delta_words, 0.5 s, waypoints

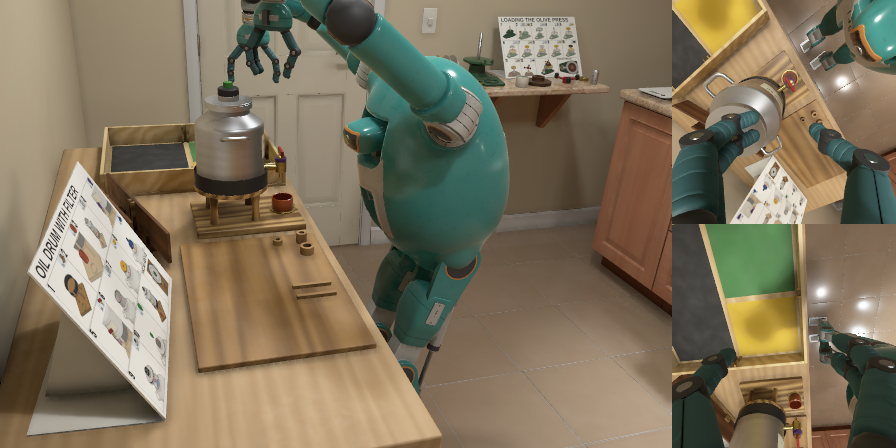R -217 410 1856, 0 100 1, 97 0 22, 108, tips 0 -63 145, 12 62 147, -12 62 146. L -134 312 1501, -2 100 -1, 93 2 -36, 54, tips 0 36 145, 12 -35 146, -12 -35 146. Base. Camera 683, 2 42 91, 100 -4 0

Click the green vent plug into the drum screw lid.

R up 1 tipaway 0 open 1t500500500i500501500m500501500 L right 82 down 8 away 13 cw 20 open 1t500500500i500500500m500500500
